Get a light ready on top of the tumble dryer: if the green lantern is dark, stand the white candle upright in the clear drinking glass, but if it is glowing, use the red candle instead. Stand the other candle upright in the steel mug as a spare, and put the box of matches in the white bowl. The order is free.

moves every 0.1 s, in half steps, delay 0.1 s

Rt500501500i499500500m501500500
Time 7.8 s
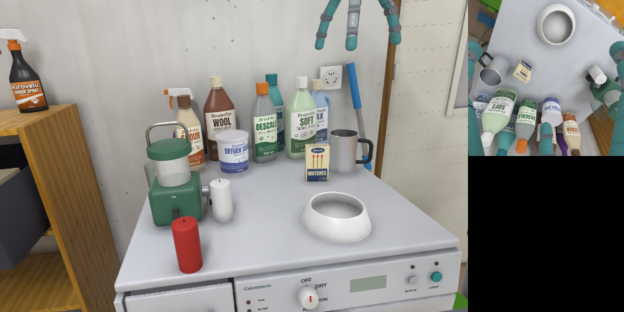C521 R556503400500600500401500490142t500418647i571541647m429541647e564444322

R486508492498506502500t500512500i490494500m510494500
R463524483496516506500
R435542470494526510500t500510499i491495499m509495499
R413558461492536514500t500507499i491495499m509495499
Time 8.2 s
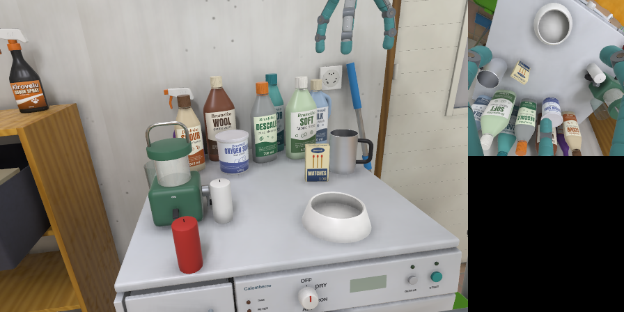C521 R551506398498600499400498496123t500430647i560535647m440535647e563444321

R398566453491540516500t500506500i490495500m510495500
R394572450489544518500t500505500i490494500m510494500
R392572450489544518500t500506500i495497500m505497500
R392572450489546520500t500507500i496497500m504497500
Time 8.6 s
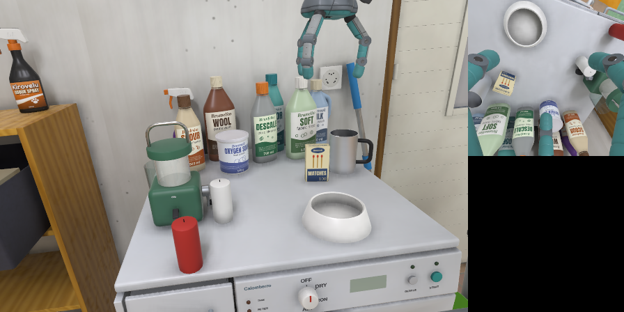C521 R535517391488599495402489519102t500438646i549529647m451529647e560443318

R390572450489546520500t500508500i496498500m504498500
R390574450489546520500t500500501i494497500m506497500
R392574450489544518500t500511500i480488498m520488498
R392574450489544518500t500503500i500499500m500499500
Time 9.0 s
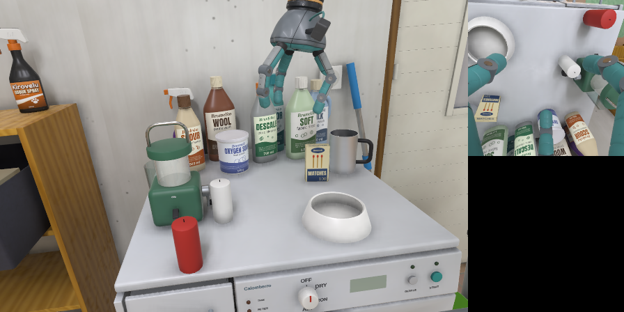C521 R514530382475597493413481546076t500448647i537521646m463521646e557443317

R392574450489544518500i505503500m495503500
R392576450491546520500t500498500
R392576450491546520500i504503500m496503500
R394578450491546520500
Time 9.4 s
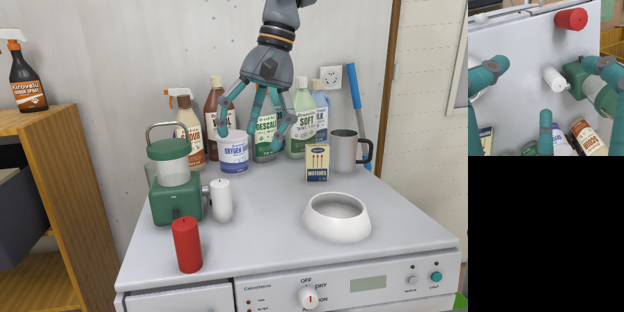C521 R499541375466594495427477564089t500447647i545526647m455526647e552444317

R396578449489544518500
R398578451489544518500
R406574455491542518500
R417568461493538516500
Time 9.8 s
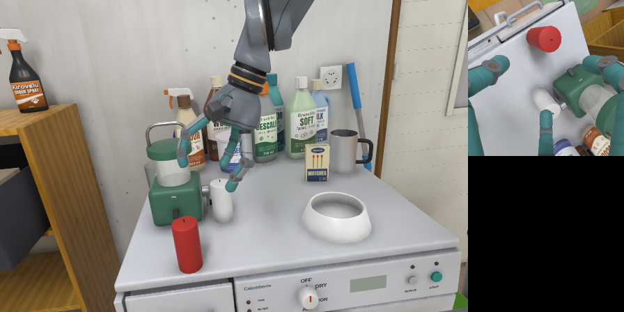C521 R482553368456590499447475581090t500447647i546527647m454527647e544446319

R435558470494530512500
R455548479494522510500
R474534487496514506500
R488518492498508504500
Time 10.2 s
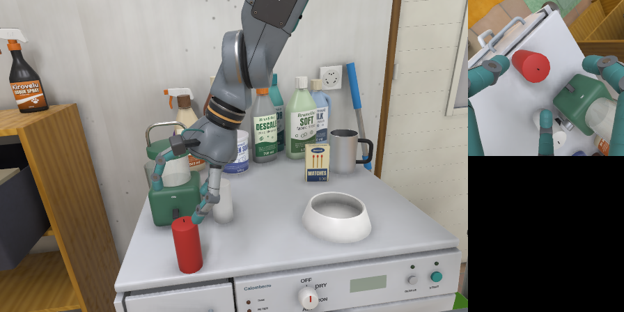C521 R473562364451587503461475589090t500447647i546527647m454527647e538449322

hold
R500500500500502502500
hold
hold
